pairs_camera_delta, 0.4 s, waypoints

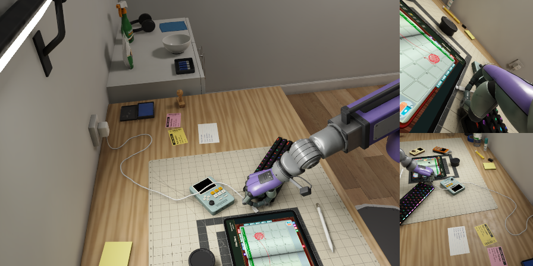R 168 222 1046, -3 75 66, -99 4 -10, 0, tips 18 41 103, 20 52 102, 7 33 73, -8 29 66, -17 31 59. Camera 821, -5 -80 -60

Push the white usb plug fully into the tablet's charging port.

position x=-2 y=-2 z=-4 rotation rx=-1.6 ry=-3.5 rz=-4.5 thumb thumb_x=+0 thumb_y=-3 thumb_z=+1 index index_x=-1 index_y=+4 index_z=+1 middle middle_x=+0 middle_y=+1 middle_z=+3 ring ring_x=-1 ring_y=+0 ring_z=+3 little little_x=+0 little_y=+0 little_z=+2
